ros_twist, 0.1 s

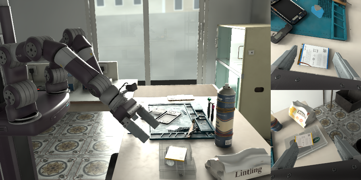R 594 -392 146, 74 -24 -63, -31 -95 0, 94. L 513 -82 41, 64 0 -77, 0 -100 -1, 94. Camera 616 -1124 496, -8 96 -28, 100 7 -4

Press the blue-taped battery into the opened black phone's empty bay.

right_twist: {linear: {x: 0.000, y: 0.000, z: 0.000}, angular: {x: 0.00, y: 0.00, z: 0.00}}
right_gripper: {position: 0.094}
left_twist: {linear: {x: 0.032, y: 0.014, z: -0.069}, angular: {x: 0.00, y: 0.00, z: 0.00}}
left_gripper: {position: 0.094}
